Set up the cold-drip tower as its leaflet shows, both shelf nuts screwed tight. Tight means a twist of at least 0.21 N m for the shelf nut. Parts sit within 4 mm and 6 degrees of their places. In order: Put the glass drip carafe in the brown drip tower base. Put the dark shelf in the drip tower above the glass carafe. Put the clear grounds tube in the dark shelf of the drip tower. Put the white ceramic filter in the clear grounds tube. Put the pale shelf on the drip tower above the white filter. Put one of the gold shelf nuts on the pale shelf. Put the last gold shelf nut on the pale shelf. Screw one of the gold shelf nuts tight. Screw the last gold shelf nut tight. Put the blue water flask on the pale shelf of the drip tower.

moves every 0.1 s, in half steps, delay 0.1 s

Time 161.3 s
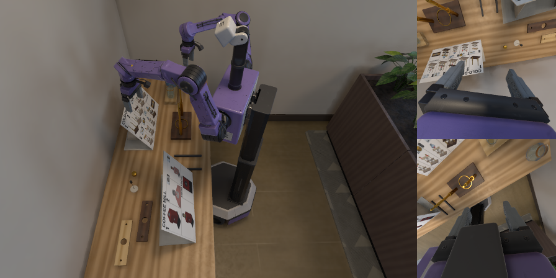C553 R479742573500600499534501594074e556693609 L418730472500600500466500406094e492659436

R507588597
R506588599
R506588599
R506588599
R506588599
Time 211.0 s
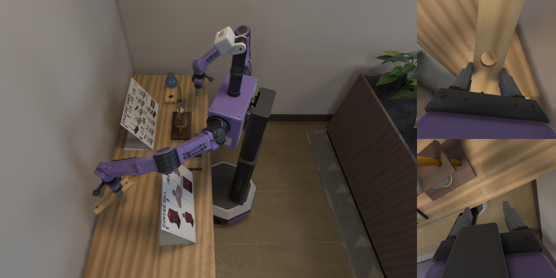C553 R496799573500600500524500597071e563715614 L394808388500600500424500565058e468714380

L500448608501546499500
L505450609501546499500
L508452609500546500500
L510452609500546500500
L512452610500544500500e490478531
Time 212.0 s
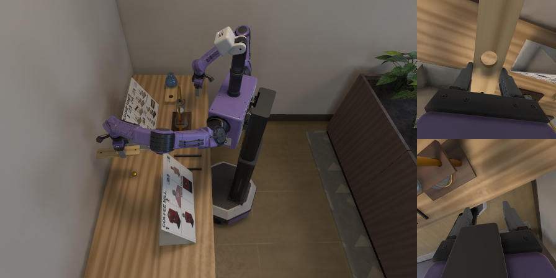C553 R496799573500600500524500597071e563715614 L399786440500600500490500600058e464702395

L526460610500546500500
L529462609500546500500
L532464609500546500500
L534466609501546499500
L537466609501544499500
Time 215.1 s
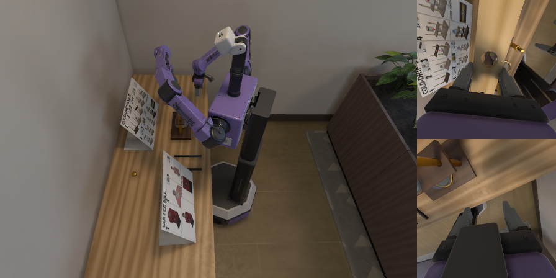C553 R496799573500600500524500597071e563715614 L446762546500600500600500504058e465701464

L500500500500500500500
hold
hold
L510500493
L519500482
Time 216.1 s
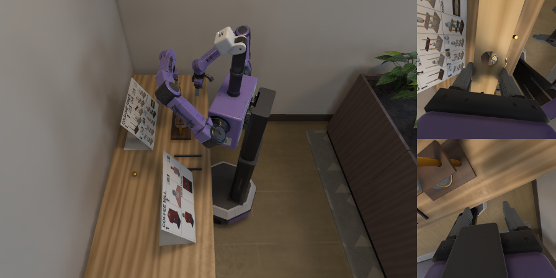C553 R496799573500600500524500597071e563715614 L454763540499600501600501503058e463696456

L551502457
L532508472
L518514484
L507518493
L504520496
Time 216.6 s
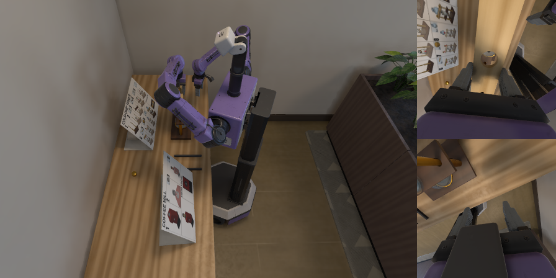C553 R496799573500600500524500597071e563715614 L466765530500600500600500503058e464691448

L501520499
L503516500
L500514500
L500512500
L500512500
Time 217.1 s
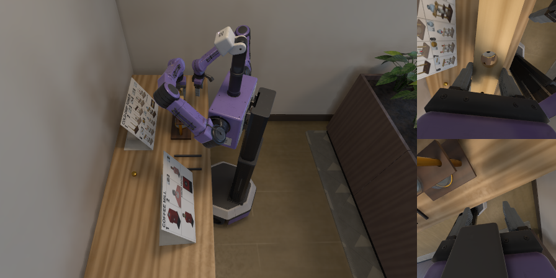C553 R496799573500600500524500597071e563715614 L466769529500600500600500503058e463692448

L500508500
L500506500
hold
hold
hold
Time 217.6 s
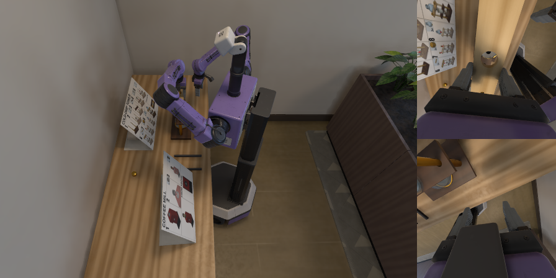C553 R496799573500600500524500597071e563715614 L466771530500600500600500503058e463693449

L501508499
L501518499
L501526499
L500524500
L500518500
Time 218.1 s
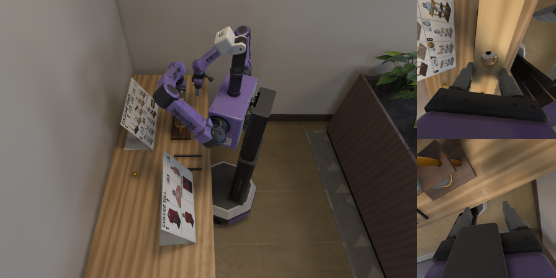C553 R496799573500600500524500597071e563715614 L466773529500600500600500503058e462694449

L500512500
hold
hold
L500502500500500500517
hold
hold
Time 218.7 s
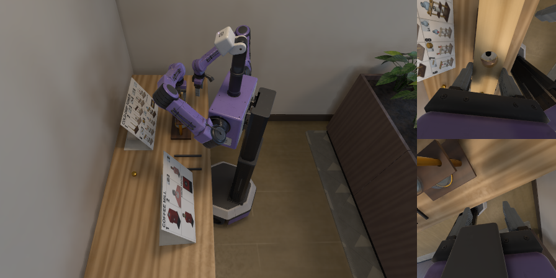C553 R496799573500600500524500597071e563715614 L466776529500600500600500503063e462694450

hold
L500498500
L499486499
L498472496
L490450482500492500500
L480434462500482500476
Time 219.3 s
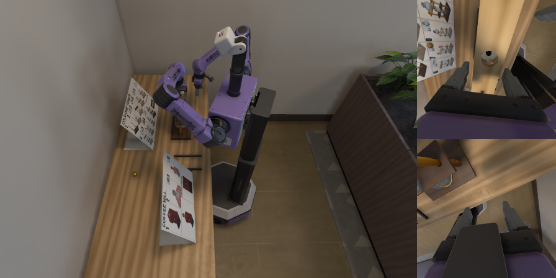C553 R496799573500600500524500597071e563715614 L466774529500600500600500503075e462694449

L463430437500470500500
L451440415500462500500
L440462400499456499500
L433482393499454499500
L430504393499454499500
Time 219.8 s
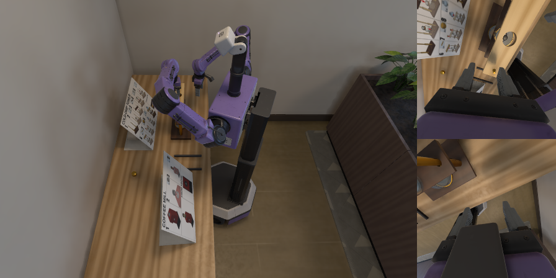C553 R496799573500600500524500597071e563715614 L458761516500600501597500525051e465687434

L430520393497454500500
L432536395497454500500
L432546397497454500500e496522425
L433558402499454501500
L435566406499454501500
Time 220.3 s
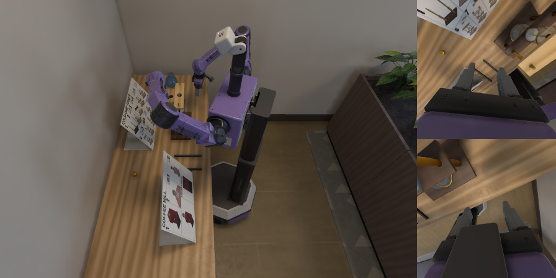C553 R496799573500600500524500597071e563715614 L442765492500600500582500558051e465689415

L435572409499456501500
L438576411500456500500
L439580416500456500500
L442586418500454500500
L442588421497454500500
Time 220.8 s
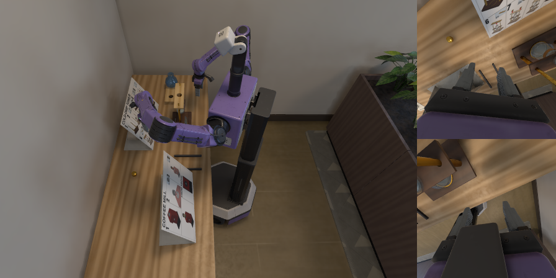C553 R496799573500600500524500597071e563715614 L428781472500600501557499582051e464696402

L445590424499454501500
L445594427499456501500
L447596428499456501500e480546486
L445598430499454501500
L447598431499454501500
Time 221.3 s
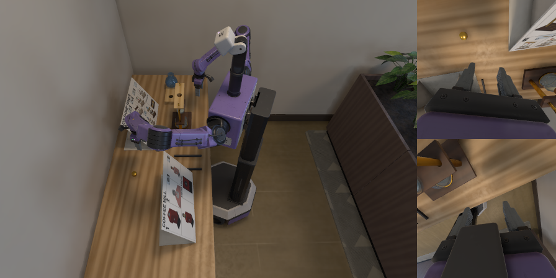C553 R496799573500600500524500597071e563715614 L415802456500600500526500597051e460704399

L450600434501454501500
L453602436500456503500
L456598442500458503500
L460588449499462501500
L469568463500472500500
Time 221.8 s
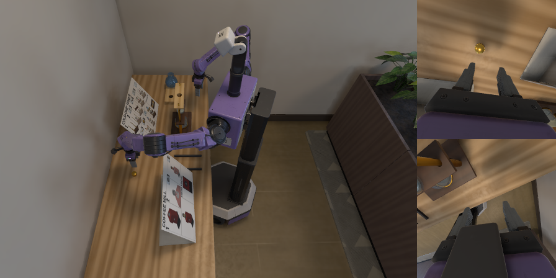C553 R496799573500600500524500597071e563715614 L405822442500600500494500600051e454716400

L478546477500480500500
L488524489500490503500
L496508496
hold
hold
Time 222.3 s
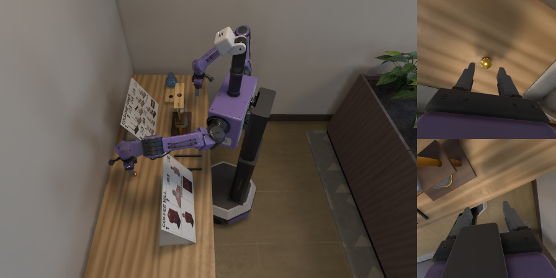C553 R496799573500600500524500597071e563715614 L400834436500600500476500597051e451722402

hold
L500510500
L500520500
L501536501
L501548501
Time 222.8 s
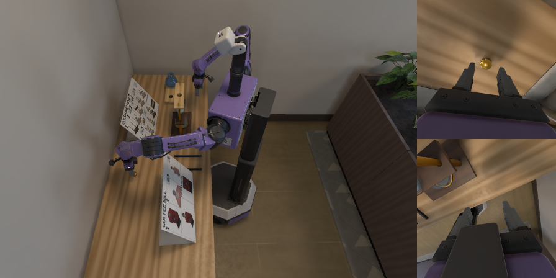C553 R496799573500600500524500597071e563715614 L400836436500600500476500597051e451723402

L501552501
L501548499
L500536500
L500524500
L500512500
